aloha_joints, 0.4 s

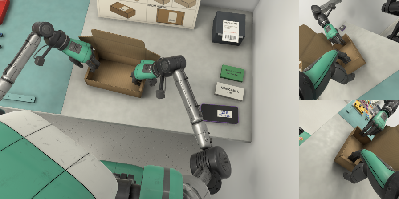R joints 32 30 -34 90 64 -77 -56, 478 -118 836, 6 -8 -99, 12 99 -7, 32, tips 15 23 124, 24 71 125, 6 70 125, -10 39 64, -21 39 60. L joints 42 25 -33 74 78 -85 -76, 501 113 859, 2 -7 -100, 13 99 -7, 33, tips 15 -23 124, 24 -70 125, 6 -70 125, -10 -40 66, -22 -39 60. Torso joints 306. Base. Camera 49 -169 1829, 34 2 -94, 14 -99 3
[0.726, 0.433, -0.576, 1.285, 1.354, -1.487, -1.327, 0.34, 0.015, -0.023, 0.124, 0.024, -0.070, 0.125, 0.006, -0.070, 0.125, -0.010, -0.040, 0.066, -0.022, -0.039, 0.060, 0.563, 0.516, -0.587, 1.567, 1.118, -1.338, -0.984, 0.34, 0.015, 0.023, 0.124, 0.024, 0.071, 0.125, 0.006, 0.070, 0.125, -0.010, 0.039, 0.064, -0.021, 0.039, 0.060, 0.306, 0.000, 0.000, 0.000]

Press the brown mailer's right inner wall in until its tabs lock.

[0.731, 0.432, -0.576, 1.277, 1.354, -1.492, -1.330, 0.30, 0.015, -0.023, 0.124, 0.024, -0.065, 0.124, 0.006, -0.067, 0.125, -0.010, -0.040, 0.066, -0.021, -0.039, 0.060, 0.579, 0.510, -0.595, 1.541, 1.122, -1.372, -0.970, 0.34, 0.015, 0.023, 0.125, 0.024, 0.071, 0.125, 0.006, 0.071, 0.126, -0.010, 0.040, 0.071, -0.021, 0.039, 0.060, 0.306, 0.000, 0.000, 0.000]
